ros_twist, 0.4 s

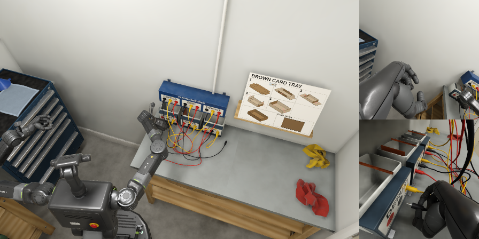R 684 -347 39, 42 -13 -90, -29 -96 0, 1, tips 17 34 106, 18 57 108, 6 45 63, -10 43 56, -22 42 51. L 427 260 372, 30 -85 -42, -94 -34 0, 10, tips 17 -29 106, 18 -65 108, 6 -43 74, -10 -40 66, -21 -39 60. Base. Camera -404 -536 1602, 59 5 -81, 7 -100 -1

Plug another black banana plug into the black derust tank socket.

right_twist: {linear: {x: 0.015, y: -0.007, z: 0.000}, angular: {x: 0.01, y: 0.02, z: 0.00}}
right_gripper: {position: 0.000}
right_thumb: {thumb_x: 0.000, thumb_y: 0.000, thumb_z: 0.000}
right_index: {index_x: 0.000, index_y: 0.000, index_z: 0.000}
right_middle: {middle_x: 0.000, middle_y: 0.000, middle_z: 0.000}
right_ring: {ring_x: 0.000, ring_y: 0.000, ring_z: 0.000}
right_little: {little_x: 0.000, little_y: 0.000, little_z: 0.000}
left_twist: {linear: {x: 0.001, y: 0.001, z: 0.000}, angular: {x: 0.00, y: 0.00, z: 0.00}}
left_gripper: {position: 0.010}
left_thumb: {thumb_x: 0.000, thumb_y: 0.000, thumb_z: 0.000}
left_index: {index_x: 0.000, index_y: 0.000, index_z: 0.000}
left_middle: {middle_x: 0.000, middle_y: 0.000, middle_z: 0.000}
left_ring: {ring_x: 0.000, ring_y: 0.000, ring_z: 0.000}
left_little: {little_x: 0.000, little_y: 0.000, little_z: 0.000}
cmd_vel: {linear: {x: 0.000, y: 0.000}, angular: {z: 0.000}}
